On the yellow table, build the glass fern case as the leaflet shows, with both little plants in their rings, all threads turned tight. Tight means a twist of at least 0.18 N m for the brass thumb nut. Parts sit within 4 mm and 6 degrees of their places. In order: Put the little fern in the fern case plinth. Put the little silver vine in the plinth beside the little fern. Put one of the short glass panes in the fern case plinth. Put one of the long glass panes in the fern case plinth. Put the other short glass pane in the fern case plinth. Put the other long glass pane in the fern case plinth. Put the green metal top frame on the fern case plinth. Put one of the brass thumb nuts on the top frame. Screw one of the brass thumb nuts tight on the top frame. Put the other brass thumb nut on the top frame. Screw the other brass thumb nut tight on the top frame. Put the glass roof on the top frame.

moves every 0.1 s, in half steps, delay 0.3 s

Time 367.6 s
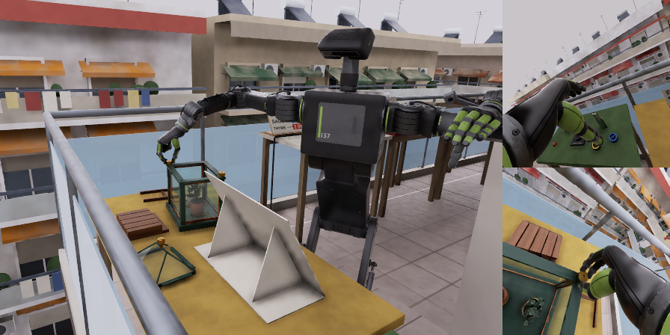C517 R418598595499600500404499473014t514531624i524562624m503557624r490543556l478542551e486539662 L604541429448578466549560564096t515512623i521394624m504394625r487393622l472396602e697543504

Rt502490499i500512500m501513500r500498504l500499504
Rt503491500i500508501m501509500r500499504l500499503
Rt502495500i500504500r500498507l501498506
R500492502t501500500m501501500r500500504l500499503
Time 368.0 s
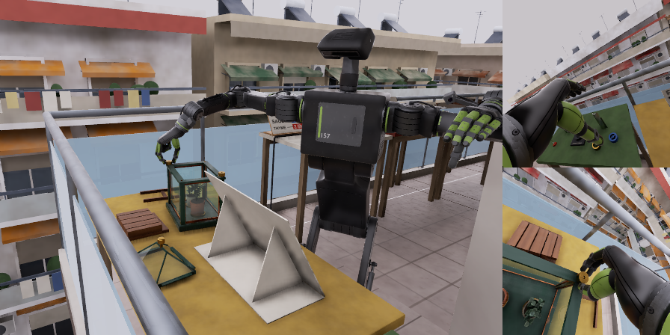C517 R417598594499600500404500474023t512527624i523565625m505564625r490543556l478542551e486539662 L604541428448579466549560564096t515512623i521394624m504394625r487393622l472396602e697543504

R500470502t500502500i500499500r500500504l500500503
R501444496500498500500r500500502l500500502e500502500
R507426474502490500500r500500502e490504492
R510422447502480500500
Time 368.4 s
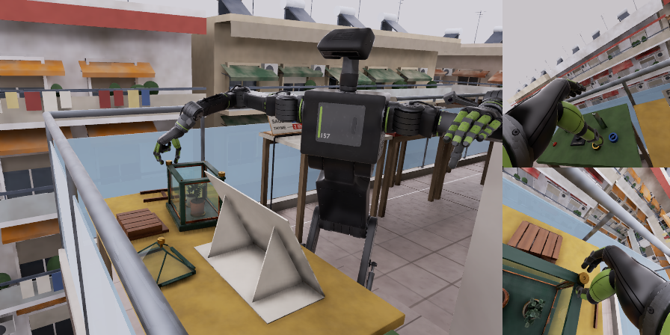C517 R417598594499600500404500474038t515519624i524572625m506573625r490541562l478540556e486539662 L604541428449579466549560564096t515512623i521394624m504394625r487393622l472396602e697543504

R511440422502470500500r500500501l501500501
R514458406502464500500r500499501
R515472399500462500500
R517482401500462498500r500499501
